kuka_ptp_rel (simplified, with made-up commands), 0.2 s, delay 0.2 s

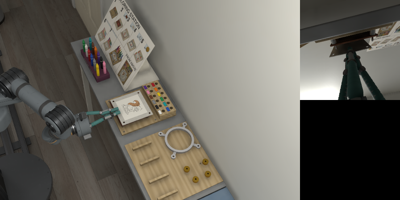R joints 7 58 78 134 65 129 -107, 593 -193 924, 100 0 0, 0 86 -50, 7. Torso joints 739. Base. Camera 283 -1078 2295, 28 52 -81, 90 -43 4

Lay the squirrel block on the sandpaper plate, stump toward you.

PTP_REL {A1 -0.17, A2 -0.08, A3 0.08, A4 -0.13, A5 0.14, A6 0.15, A7 0.00}
GRIP(0.4)
